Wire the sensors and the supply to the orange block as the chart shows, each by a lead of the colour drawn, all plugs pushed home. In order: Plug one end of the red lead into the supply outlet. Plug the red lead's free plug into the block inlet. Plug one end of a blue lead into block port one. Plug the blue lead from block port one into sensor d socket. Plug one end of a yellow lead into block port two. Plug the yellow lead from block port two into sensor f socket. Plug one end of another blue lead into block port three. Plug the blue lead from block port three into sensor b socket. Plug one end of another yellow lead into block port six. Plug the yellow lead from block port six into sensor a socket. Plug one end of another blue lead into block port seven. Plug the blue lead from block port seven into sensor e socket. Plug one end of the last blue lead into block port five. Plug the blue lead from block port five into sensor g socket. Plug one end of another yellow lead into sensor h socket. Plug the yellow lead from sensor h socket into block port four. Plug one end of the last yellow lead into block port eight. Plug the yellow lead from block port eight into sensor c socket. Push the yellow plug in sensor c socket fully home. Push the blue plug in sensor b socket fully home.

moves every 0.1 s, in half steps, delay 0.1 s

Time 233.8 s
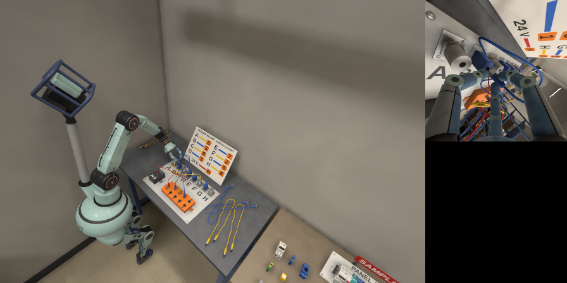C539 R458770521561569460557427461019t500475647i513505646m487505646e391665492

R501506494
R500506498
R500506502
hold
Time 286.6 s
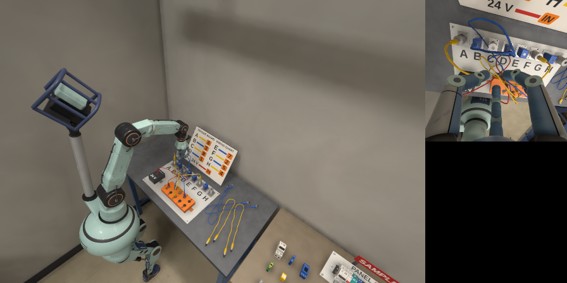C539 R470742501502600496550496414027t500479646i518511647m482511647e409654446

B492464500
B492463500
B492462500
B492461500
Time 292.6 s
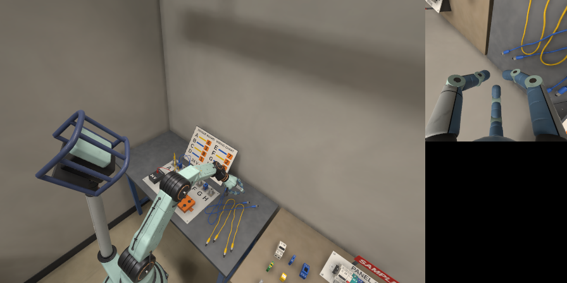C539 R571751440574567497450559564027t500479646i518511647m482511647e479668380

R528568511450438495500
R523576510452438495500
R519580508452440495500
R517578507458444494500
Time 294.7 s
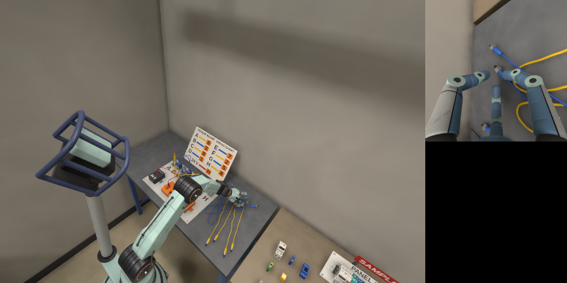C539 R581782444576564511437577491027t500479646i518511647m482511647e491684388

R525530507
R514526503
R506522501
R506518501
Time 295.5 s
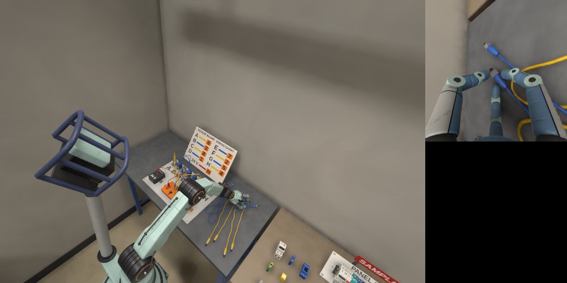C539 R585789445576564511437577490025t500479646i519507646m482509646e494690390

Ri500505500m499502500
Rm499503500
Ri500506501
Rt500499500i492498501m500502501
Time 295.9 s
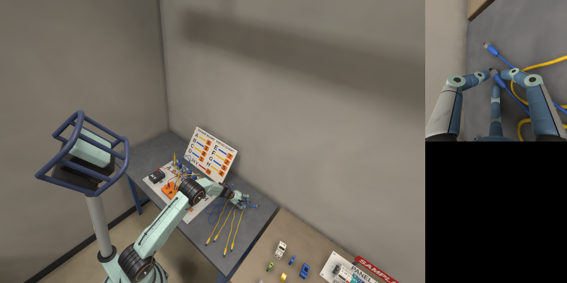C539 R585789445576564511437577490025t500479646i518507646m482509646e495690390

Ri485494495m507498501
Ri483494494m515493495
Ri485494493
Ri482494490
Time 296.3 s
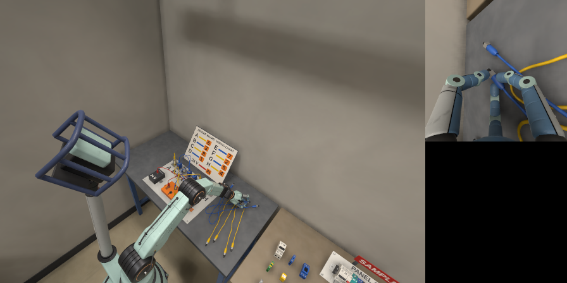C539 R585790445576564511437577491016t500478646i510502644m485504646e495691390

Ri481496489
R500502500i483498490
Ri486500493m513498495
Ri486501493m514498494
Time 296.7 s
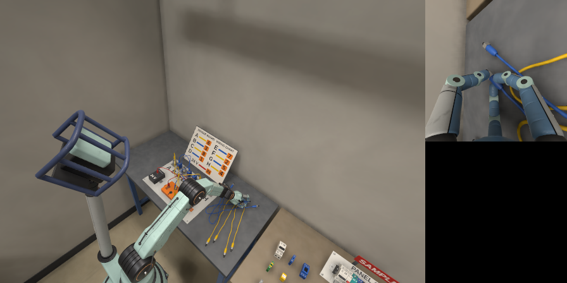C539 R585790445576564511437577491015t500478646i507499642m483504646e495691390

hold
hold
R500500500i493499496m508499497
R500496500i499500500m501500500
R500494500t500498500i502501500m498501500
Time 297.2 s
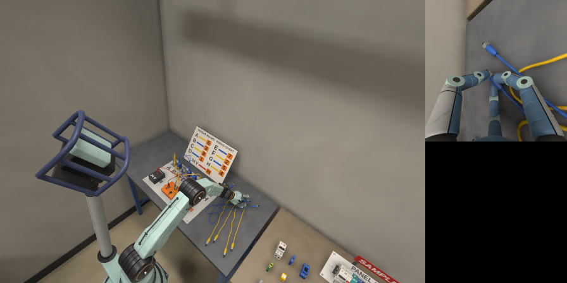C539 R585790445576564511437577491015t500478646i507499642m483504646e495691390

R498490500t500495500i503503500m497502500
R496486499t500499500
R492482499t500502500
R484476497t500502500i508506502m498503500
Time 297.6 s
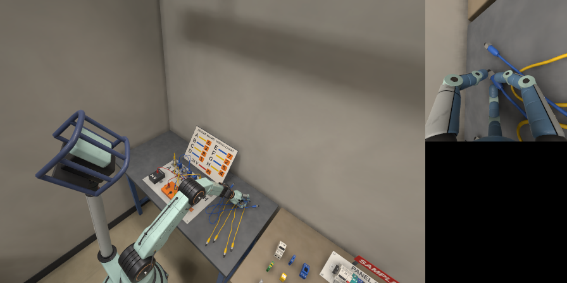C539 R584788445576564511437577491021t500475646i510501642m480506646e494688389

R478474498i509508503m499504500
R474474497i508508503m499505500
R476476498i505506502
R484484497m500502500
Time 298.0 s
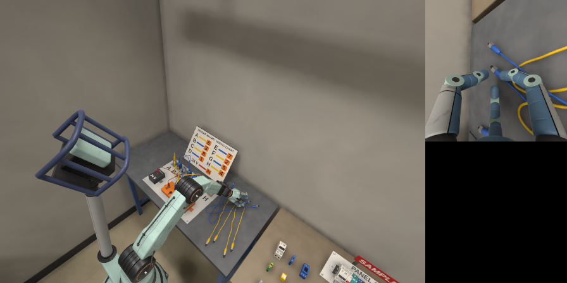C539 R580782444576564511437577491028t500477646i518509645m479510646e490683388

Ri502502501
hold
hold
hold
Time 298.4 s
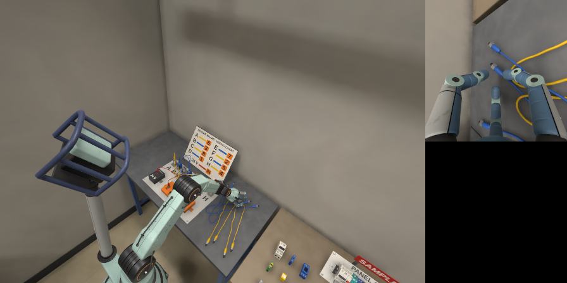C539 R578781444576564511437577491031t500477646i520511646m479511646e489682387

hold
R515506505500496500500
R529512507500494500500t500506498i492496497m508496497
R535516509500492500500t500502500i498500500m502500500
R533518510500492500500t500508497i490495495m510495495
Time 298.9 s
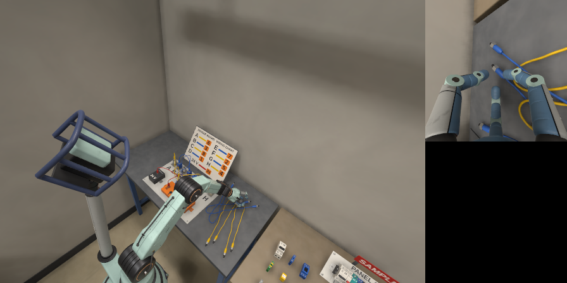C539 R582782445576564513437577489024t500479645i517509645m483510645e492685388

R523520506t500498501i502501501m498501501
R512524502500498500500i503502502
R506522501t500496502m495503503
R504520501
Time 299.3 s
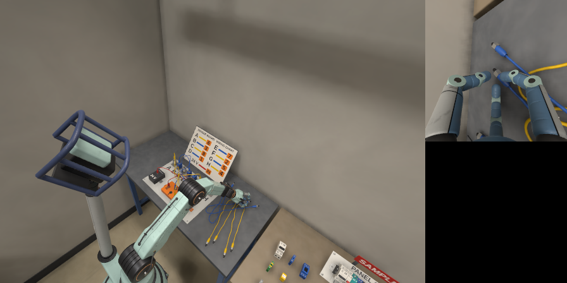C539 R587787446575564515437577486024t500479646i517510646m483510646e495690389

R504514501
R504512501
hold
R504510501
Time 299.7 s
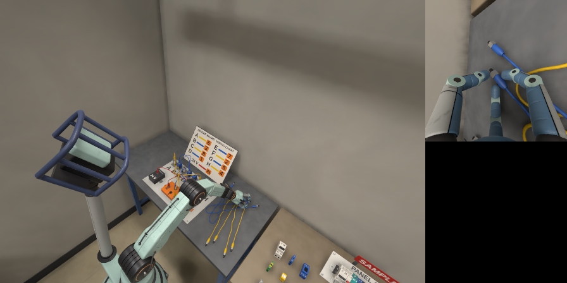C539 R587789446575564516437577486025t500478647i518508646m482508646e496691389

Ri501504501m499504501
Ri501505501
Rm499505502
Rt500499500i490497501m510497501
Ri484494495m515494495
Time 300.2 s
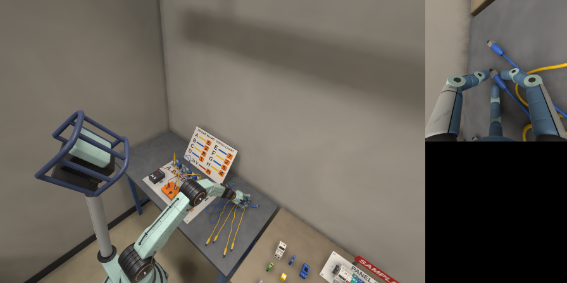C539 R587789447575564516437577486024t500478647i518508646m482508646e496691389

Ri486495495
Ri491500496m508500497
Ri492503497m508503498
hold
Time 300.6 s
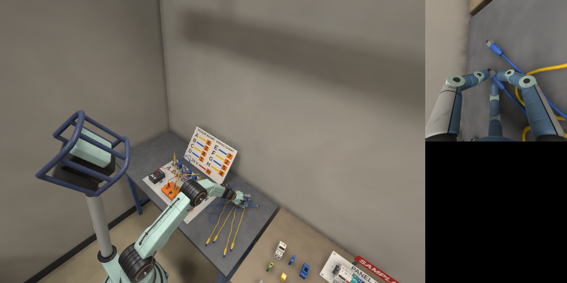C539 R588790447575564516437577486016t500477647i512503645m487503645e496692390

hold
hold
hold
hold
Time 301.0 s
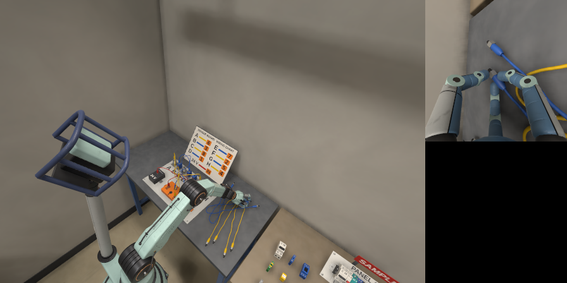C539 R588790447575564516437577487017t500477646i513504646m487504646e496692390

hold
R500492500
R500478500
R500458500
R498444500502500498500
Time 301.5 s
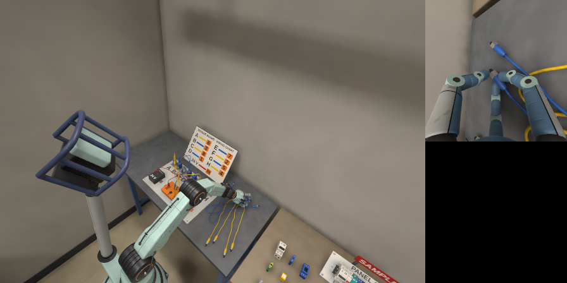C539 R588785447575564516437577486018t500477646i513506646m487507646e495689388

R498434498512500492500
R494430497523502486500
R487416495528502481500
R479402494531502477500
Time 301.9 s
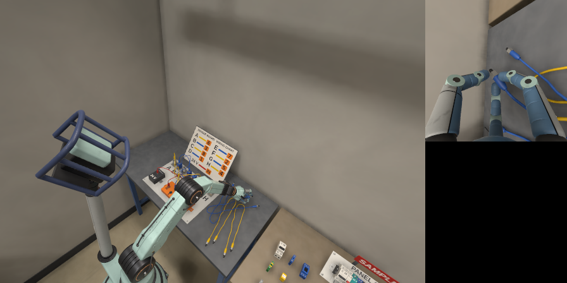C539 R586769446581554524445584499018t500477646i513506646m487507646e490678383

R473392493530500479500
R469386492526500480500
R467382492523500484500
R469380492521500486500
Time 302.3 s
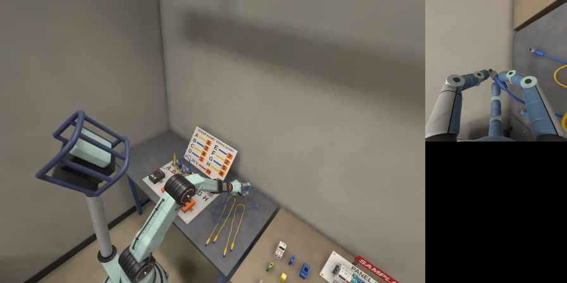C539 R580743445587536533457589517018t500477646i513506646m487507646e480665374

R471378493521500486500
R472380495521500486500
R476378496519500487500
R478374496517500487500
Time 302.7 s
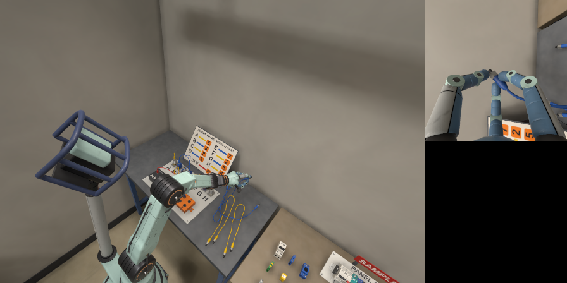C539 R574716443590521538466589530018t500477646i513506646m488508647e470655364

R480376498519500487500
R484374499519500487500
R487372502517498487500
R489370502517498487500
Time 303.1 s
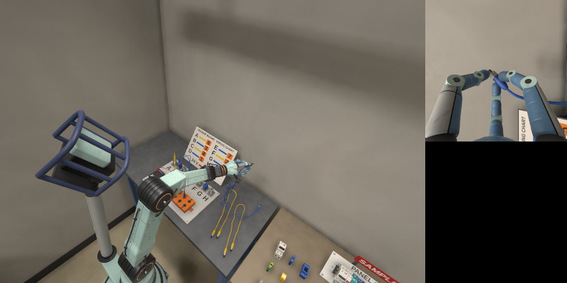C539 R570688443591507540474587542018t500477646i513506646m488508647e462650355

R493372503519498487500
R497374504519498487500
R501376506517498487500
R505374507517498485500
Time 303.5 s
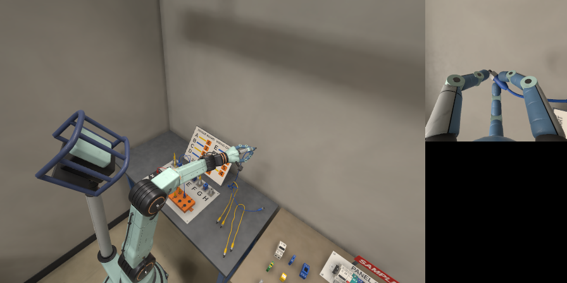C539 R569659444591493541482583553018t500477646i513506646m488508647e458648351

R509376508519498485500
R514378511519498485500
R522384512519498485500
R528390513519496485500
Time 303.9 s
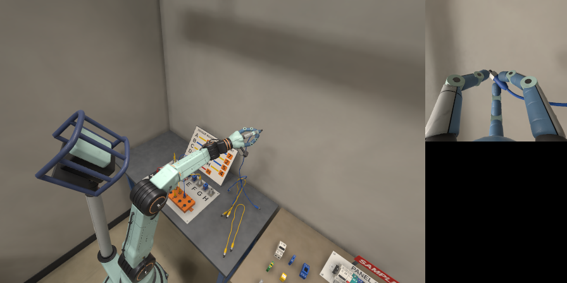C539 R572632446589478541489576564018t500477646i513506646m488508647e461649353

R534400514519496485500
R538408515519498483500
R541418518517498483500
R543430518517496485500
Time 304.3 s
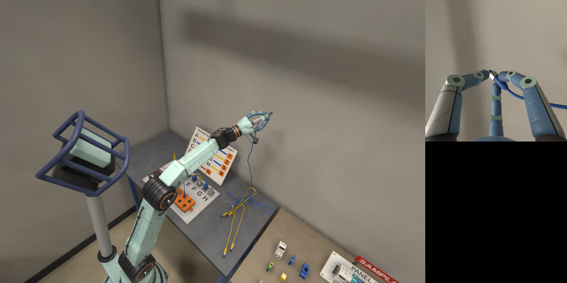C539 R580611449585463539496568574018t500477646i513506646m488508647e470655362

R544440516517496485500
R540452516517496485500
R534462512512498490500
R527472509507500493500
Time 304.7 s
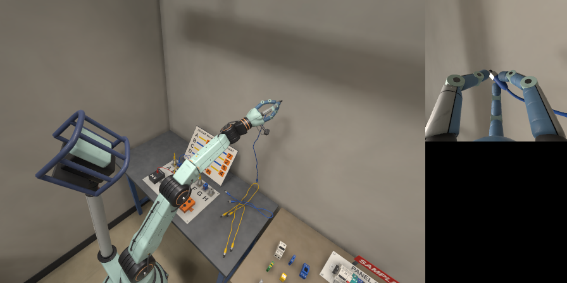C539 R588599452580452536499559581018t500477646i513506646m488508647e482666373

R515484507
hold
hold
hold
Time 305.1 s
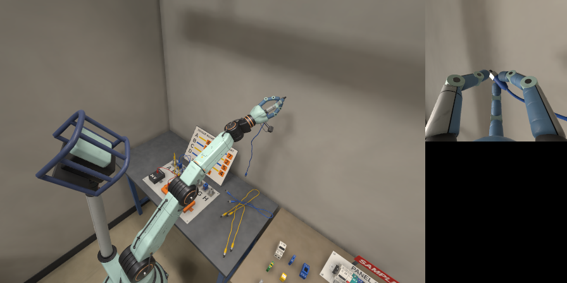C539 R590597453579450535500558581018t500477646i513506646m488508647e487671377

hold
hold
hold
hold
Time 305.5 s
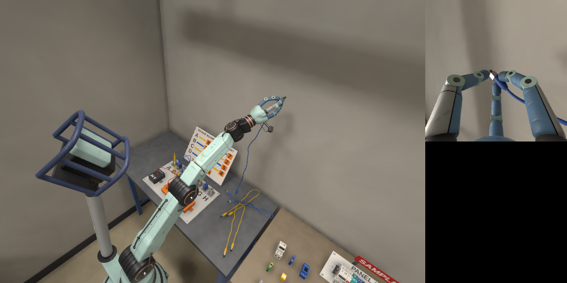C539 R590597453579450535501558582018t500477646i513506646m488508647e487671377

hold
hold
hold
hold
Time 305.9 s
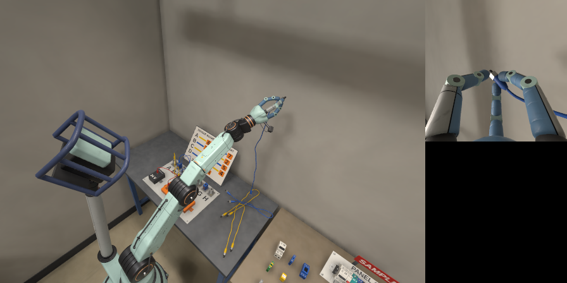C539 R590597453579450535501558582018t500477646i513506646m488508647e487671377

hold
hold
hold
hold
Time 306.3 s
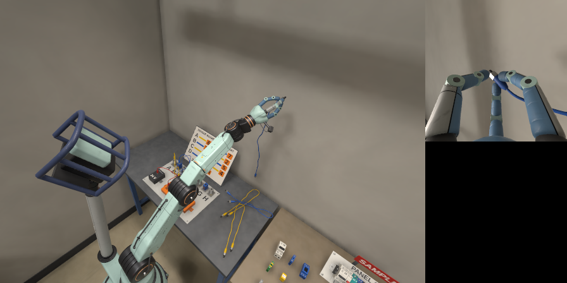C539 R590597453579450535501558582018t500477646i513506646m488508647e487671377

hold
hold
hold
hold
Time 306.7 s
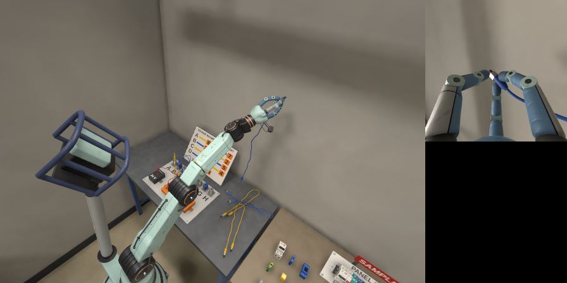C539 R590597453579450535501558582018t500477646i513506646m488508647e487671377

hold
hold
hold
hold
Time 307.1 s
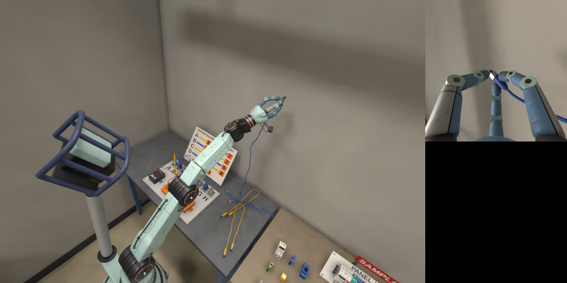C539 R590597453579450535501558582018t500477646i513506646m488508647e487671377

hold
hold
hold
hold
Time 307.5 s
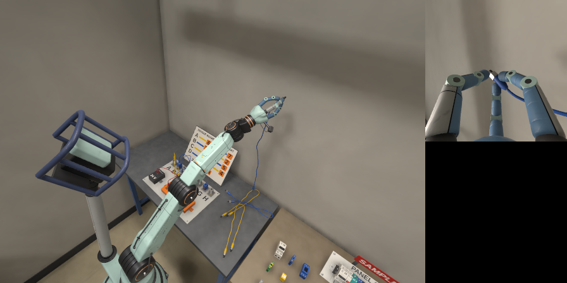C539 R590597453579450535501558582018t500477646i513506646m488508647e487671377

hold
hold
hold
hold
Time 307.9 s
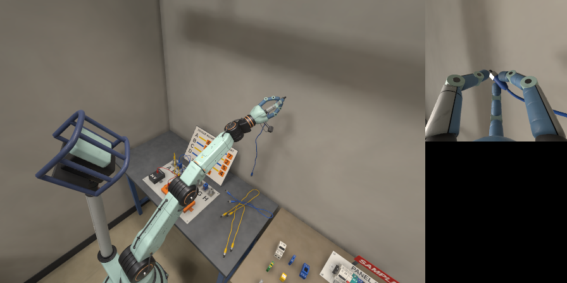C539 R590597453579450535501558582018t500477646i513506646m488508647e487671377

hold
hold
hold
hold
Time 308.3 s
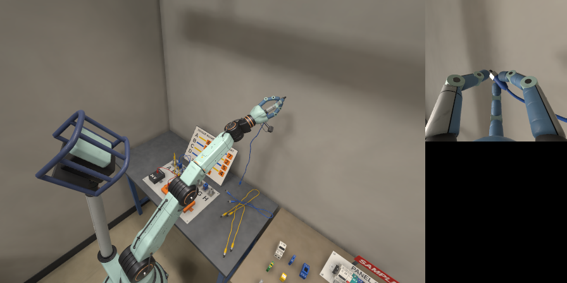C539 R590597453579450535501558582018t500477646i513506646m488508647e487671377

hold
hold
hold
hold
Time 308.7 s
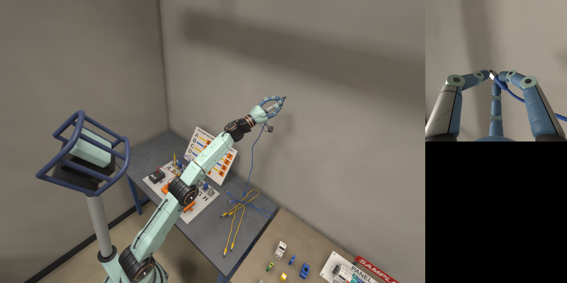C539 R590597453579450535501558582018t500477646i513506646m488508647e487671377

hold
hold
hold
hold
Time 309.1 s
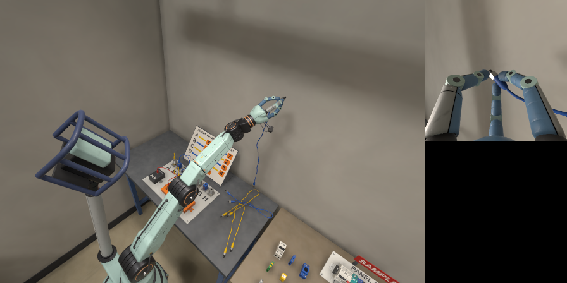C539 R590597453579450535501558582018t500477646i513506646m488508647e487671377

hold
hold
hold
hold
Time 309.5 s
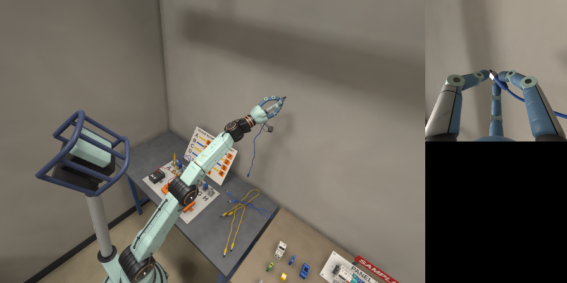C539 R590597453579450535501558582018t500477646i513506646m488508647e487671377

hold
hold
hold
hold
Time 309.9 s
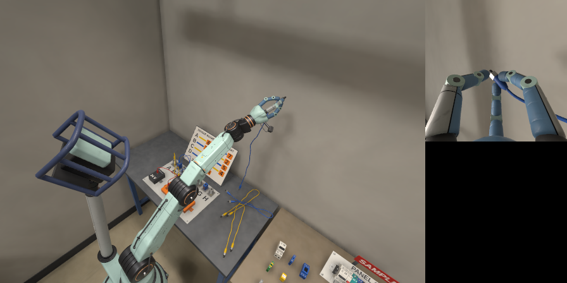C539 R590597453579450535501558582018t500477646i513506646m488508647e487671377

hold
hold
hold
hold
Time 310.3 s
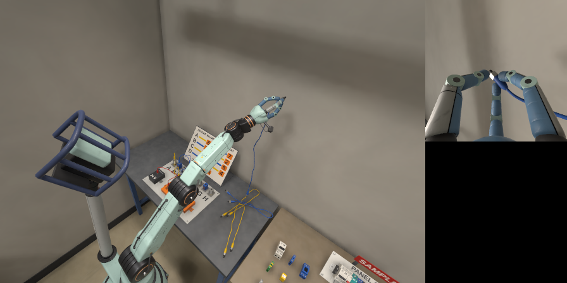C539 R590597453579450535501558582018t500477646i513506646m488508647e487671377

hold
hold
hold
hold
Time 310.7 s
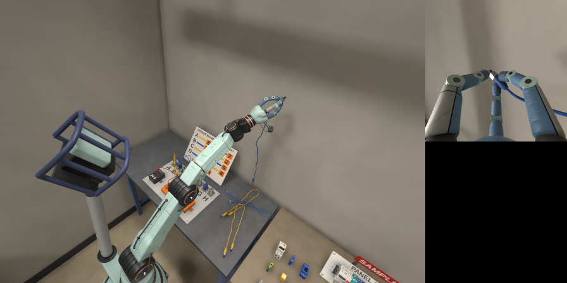C539 R590597453579450535501558582018t500477646i513506646m488508647e487671377

hold
hold
hold
hold
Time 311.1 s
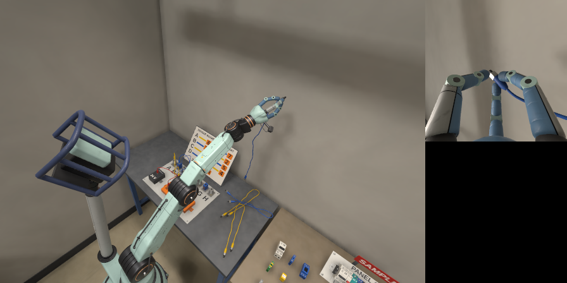C539 R590597453579450535501558582018t500477646i513506646m488508647e487671377

hold
hold
hold
hold
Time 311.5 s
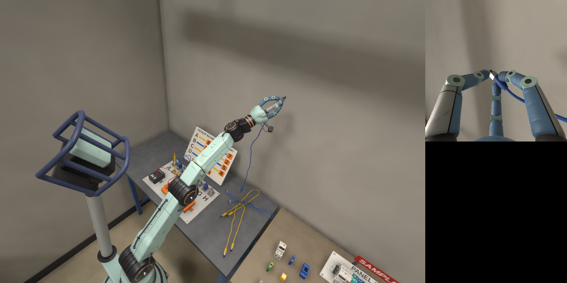C539 R590597453579450535501558582018t500477646i513506646m488508647e487671377

hold
hold
hold
hold
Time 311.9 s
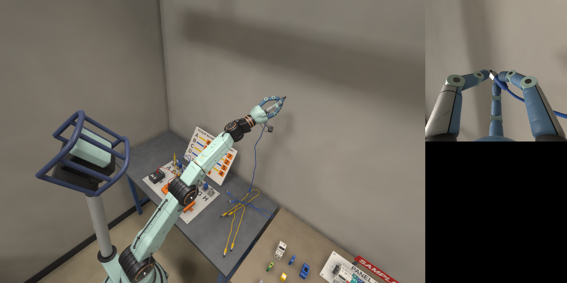C539 R590597453579450535501558582018t500477646i513506646m488508647e487671377

hold
hold
hold
hold
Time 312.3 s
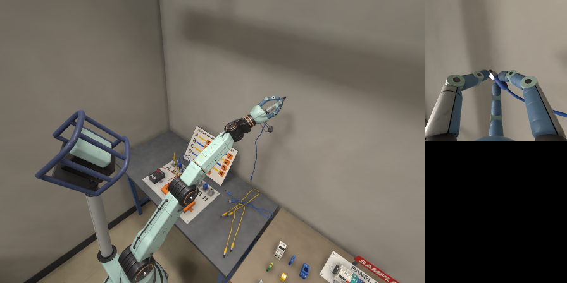C539 R590597453579450535501558582018t500477646i513506646m488508647e487671377

hold
hold
hold
hold
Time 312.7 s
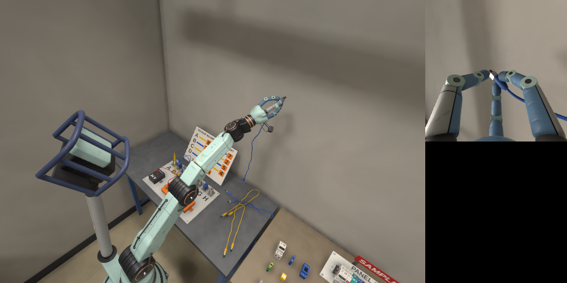C539 R590597453579450535501558582018t500477646i513506646m488508647e487671377

hold
hold
hold
hold
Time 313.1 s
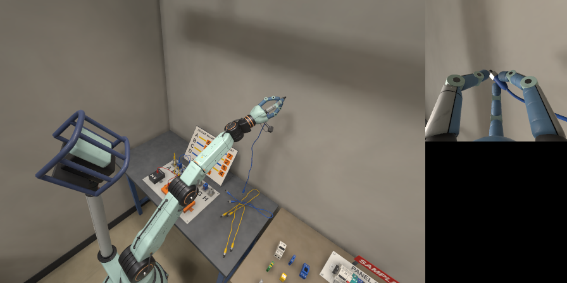C539 R590597453579450535501558582018t500477646i513506646m488508647e487671377

hold
hold
hold
hold
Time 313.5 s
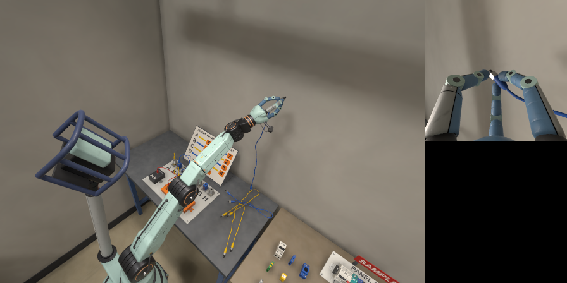C539 R590597453579450535501558582018t500477646i513506646m488508647e487671377

hold
hold
hold
hold
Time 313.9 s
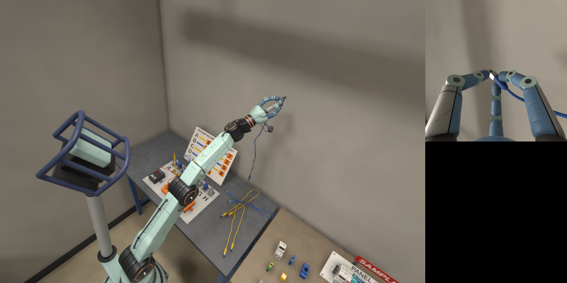C539 R590597453579450535501558582018t500477646i513506646m488508647e487671377

hold
hold
hold
hold
